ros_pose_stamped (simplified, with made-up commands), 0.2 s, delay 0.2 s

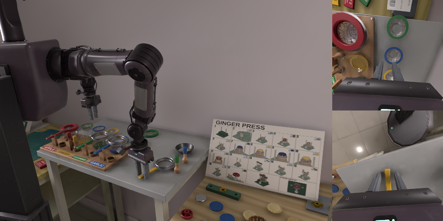R 143 -401 20, 0 0 -100, 49 87 0, 37. L 536 34 114, 0 0 -100, 95 -30 0, 24. Base. Camera -748 -776 636, 91 26 -33, 25 -97 -7
right_pose: {position: {x: 0.1433, y: -0.4005, z: 0.0195}, orientation: {x: -0.255, y: -0.967, z: 0.002, w: 0.001}}
right_gripper: {position: 0.0370}
left_pose: {position: {x: 0.5359, y: 0.0339, z: 0.1138}, orientation: {x: 0.806, y: 0.591, z: 0.000, w: 0.002}}
left_gripper: {position: 0.0243}
base: {forward: 0.0000, left: 0.0000, turn_left: 0.000}

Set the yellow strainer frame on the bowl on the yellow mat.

right_pose: {position: {x: 0.1434, y: -0.4012, z: 0.0168}, orientation: {x: -0.254, y: -0.967, z: 0.002, w: 0.000}}
right_gripper: {position: 0.0060}
left_pose: {position: {x: 0.5357, y: 0.0341, z: 0.1134}, orientation: {x: 0.806, y: 0.591, z: 0.000, w: 0.002}}
base: {forward: 0.0001, left: 0.0000, turn_left: 0.000}
